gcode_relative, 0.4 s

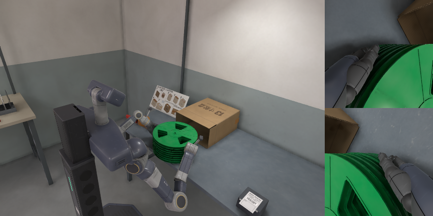R 559 -114 99, 27 93 -25, 46 -36 -81, 29, tips 55 104 74, 26 143 97, 4 152 104, -18 143 99, -40 123 85. L 561 117 99, 27 -93 -25, -47 -35 81, 30, tips 55 -104 74, 27 -144 96, 4 -154 100, -18 -145 94, -40 -123 86. Base. Camera -329 -833 996, 60 65 -46, 74 -67 2

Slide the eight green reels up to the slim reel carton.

T1 G91 G1 X-4.3 Y-15.7 Z9.2 A0.0 B-5.6 C-0.9 S21.7
T1 M100 (middle) 0.0 2.2 -0.6
T1 M100 (ring) 0.1 2.3 -3.0
T2 G91 G1 X-5.5 Y28.6 Z8.0 A0.2 B-5.3 C1.2 S22.8
T2 M100 (middle) 0.0 1.2 0.6
T2 M100 (ring) -0.3 0.7 2.4
T2 M100 (little) 0.0 -1.4 -2.6
